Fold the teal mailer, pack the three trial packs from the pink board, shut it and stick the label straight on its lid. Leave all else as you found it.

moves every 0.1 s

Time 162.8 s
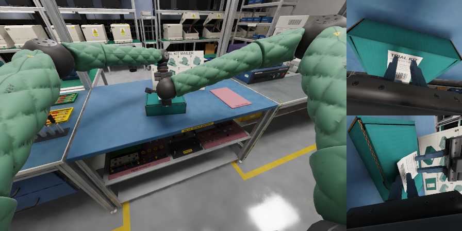C538 R488590405491564577492423563011e610510356 L486593424505590458599500512030e403523350 E492538

R504485485497500500518 L499503499501500500500
R518472490489500499500 L499500497502500500500
R534467501482501498500e536484475 L500497495503500500500
R547470509481503499500e544491472 L500494494504500500500
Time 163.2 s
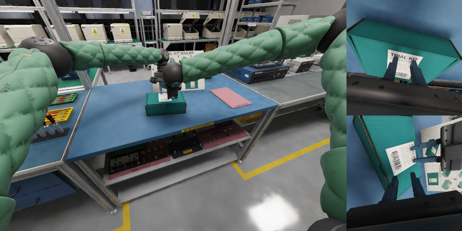C538 R498579402493576564492435576030e620504349 L486593423505592460599500512030e402522349 E492538

R555480512484504501500e546504473 L500491493505500501500
R557488513487505501500e544512476 L500494490509500501500e494490495
R559489515488505501500e541514476 L501499485513500501500e488486492
R558490514488505501500e537514477 L500501483515500501500
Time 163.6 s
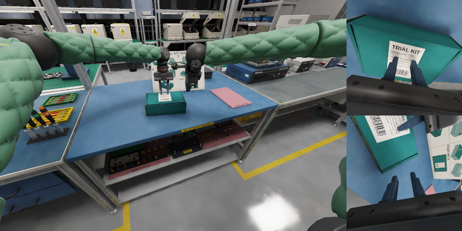C538 R520575408495586551498449586030e639506336 L486591419504596472599500512030e396515345 E492538

R557490513489505501500e532514479 L500502484515500502500
R559490514488506501500e529515480 L500507489513500502500
R555490513489505501500e523515484 L500512495510500501500
R534494508493503501500e511509492 L500510498505500500500
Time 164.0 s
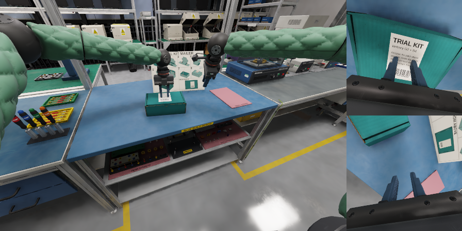C538 R546571414495594535506465594030e653512327 L486594416501600492599500512030e390509342 E492538

R511497503 L500507498502500500500
L500499495501500500500
L500492490503500500500
L502491478505500500500
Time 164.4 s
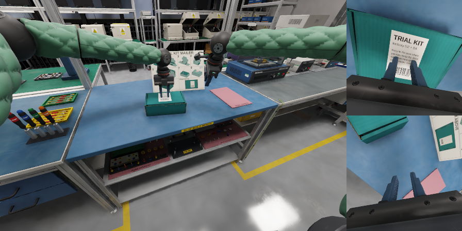C538 R547571414496594534506467594030e654512325 L487592412500600496599500512030e389506340 E492538

L503495469506500500500e493490493
L502507476
L500514491
L499512500
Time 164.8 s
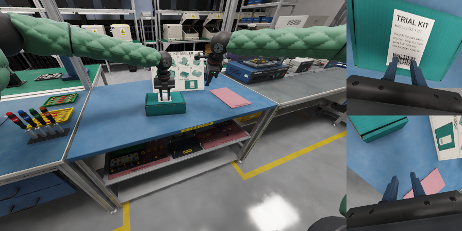C538 R547570415496594534506466594030e654512326 L488593406500600501599500512030e386503338 E492538

hold
hold
hold
hold
hold
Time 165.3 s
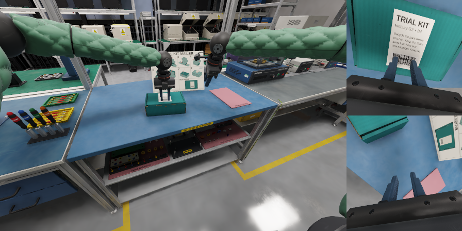C538 R547571415496594534506466594030e654512326 L488593406500600499599500512030e386504339 E492538

hold
R500498500
R501498500
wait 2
R499498499
hold
L499510500
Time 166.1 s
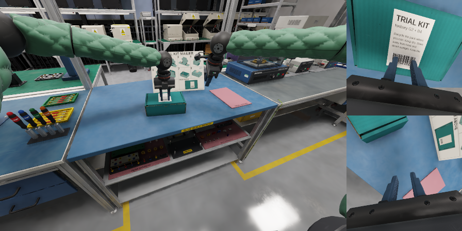C538 R547571415496594534506466594030e654512326 L488593406500600499599500512030e386504339 E492538

L499506500
L498497501
L498485503e503496500
R499497498 L493473505501500500530
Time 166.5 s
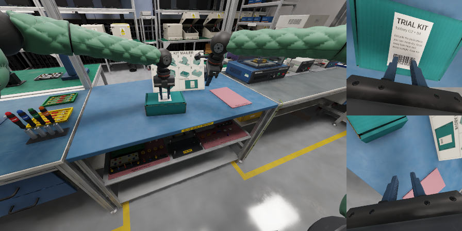C538 R547571415496594534506467594030e654512325 L488591406500600499599500512030e386503337 E492538

L486466506
L475470508
L463472511e484498491
L455474513e481499489
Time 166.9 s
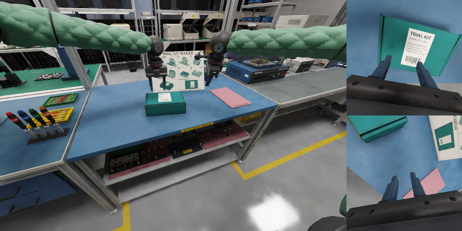C538 R547570415496594534506466594030e654512325 L478579410500600500599500512060e380499332 E492538

L453474514e480501489
L453474514e481502490
L452473514e483502491
L462479510e489503494
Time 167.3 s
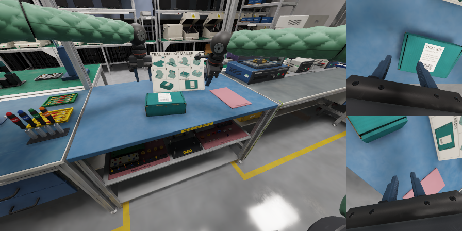C538 R548571415496594534506466594030e654512325 L458568417500600500599500512060e370497326 E492538

L480490504
hold
L500499500
hold
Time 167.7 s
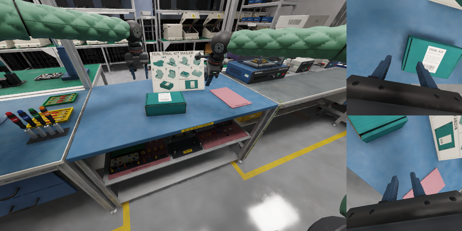C538 R548571415496594534506466594030e655512325 L454565418500600500599500512060e368497324 E492538

hold
L499499498
hold
hold
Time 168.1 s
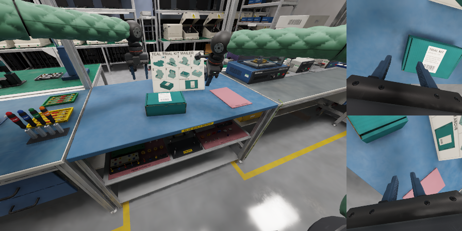C538 R548570415496594534506466594030e655512325 L454566418500600500599500512060e368497324 E492538

hold
hold
hold
hold
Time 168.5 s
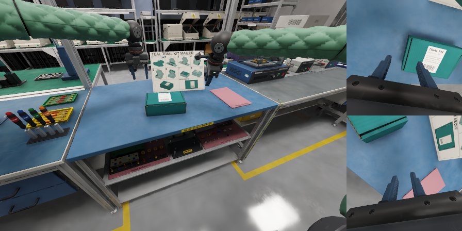C538 R548570415496594534506466594030e655512325 L454566418500600500599500512060e368497324 E492538

hold
hold
hold
hold
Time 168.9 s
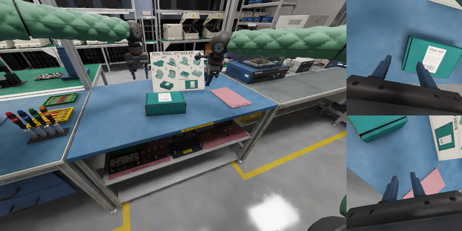C538 R548570415496594534506466594030e655512325 L454566418500600500599500512060e368497324 E492538

done
